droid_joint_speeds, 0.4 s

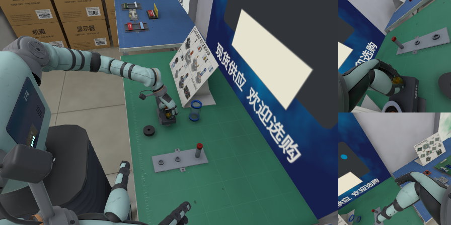R joints -3 93 54 129 -109 90 -89, 362 -304 528, 44 75 -48, 71 -63 -33, 81, tips 13 -10 103, 18 89 104, 3 90 105. L joints 35 48 -37 95 77 -66 14, 507 205 87, 0 1 -100, -75 66 1, 15, tips 15 -25 104, 20 -53 105, 4 -53 105. Torso joints 313. Base. Camera 352 -412 801, 17 65 -74, 98 -22 3

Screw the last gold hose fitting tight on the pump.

[0.00, 0.00, 0.00, 0.00, 0.00, 0.00, 0.00, 0.00, 0.000, 0.000, 0.000, 0.000, 0.000, 0.000, 0.000, 0.000, 0.000, 0.50, -0.26, -0.09, -1.05, 1.69, -1.08, -2.32, 1.00, -0.004, 0.003, 0.001, -0.001, 0.004, -0.002, 0.000, 0.000, 0.000, 0.000, 0.000, 0.000, 0.000]
